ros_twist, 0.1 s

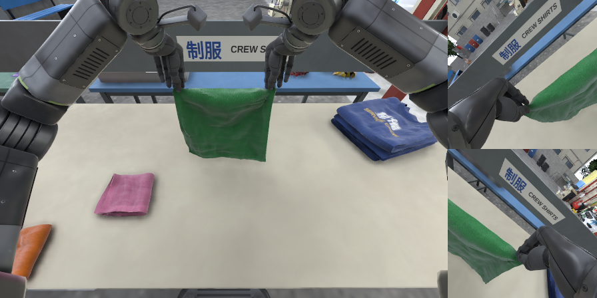R 553 -126 1115, 1 0 -100, 100 8 1, 0, tips 14 43 124, 21 47 125, 4 51 127, -13 47 122, -28 49 110. L 551 123 1115, 1 0 -100, -100 7 -1, 0, tips 16 -38 125, 22 -53 127, 4 -49 126, -12 -47 122, -27 -49 109. Base. Head 0 45. Camera 104 0 1356, 66 0 -75, 0 -100 0

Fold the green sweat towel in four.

right_twist: {linear: {x: 0.104, y: 0.000, z: -0.016}, angular: {x: 0.00, y: -0.05, z: 0.00}}
right_gripper: {position: 0.000}
right_thumb: {thumb_x: 0.000, thumb_y: 0.000, thumb_z: 0.000}
right_index: {index_x: 0.000, index_y: 0.000, index_z: 0.000}
right_middle: {middle_x: 0.000, middle_y: 0.000, middle_z: 0.000}
right_ring: {ring_x: 0.000, ring_y: 0.000, ring_z: 0.000}
right_little: {little_x: 0.000, little_y: 0.000, little_z: 0.000}
left_twist: {linear: {x: 0.099, y: 0.001, z: -0.021}, angular: {x: 0.00, y: -0.08, z: 0.01}}
left_gripper: {position: 0.000}
left_thumb: {thumb_x: 0.000, thumb_y: 0.000, thumb_z: 0.000}
left_index: {index_x: 0.000, index_y: 0.000, index_z: 0.000}
left_middle: {middle_x: 0.000, middle_y: 0.000, middle_z: 0.000}
left_ring: {ring_x: 0.000, ring_y: 0.000, ring_z: 0.000}
left_little: {little_x: 0.000, little_y: 0.000, little_z: 0.000}
cmd_vel: {linear: {x: 0.000, y: 0.000}, angular: {z: 0.00}}
head: {pan: 0.00, tilt: 0.00}
